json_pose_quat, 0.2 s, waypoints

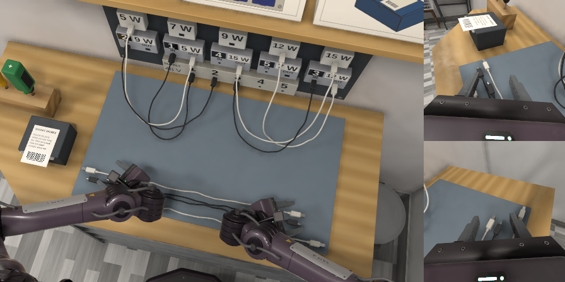R 406 -241 76, 40 -72 -57, -88 -48 0, 62. L 414 265 83, 39 71 -59, 88 -47 2, 62. Base. Camera 149 -68 1202, 35 7 -93, 21 -98 0
{"right": {"position": [0.406, -0.241, 0.076], "rotation": [0.235, 0.762, -0.453, 0.399], "gripper": 0.062}, "left": {"position": [0.414, 0.265, 0.083], "rotation": [0.227, -0.760, -0.464, -0.394], "gripper": 0.062}, "base": [0.000, 0.000, 0.000]}

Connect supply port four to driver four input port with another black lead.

{"right": {"position": [0.397, -0.241, 0.064], "rotation": [0.246, 0.750, -0.473, 0.393]}, "left": {"position": [0.407, 0.266, 0.070], "rotation": [0.246, -0.749, -0.479, -0.387]}}
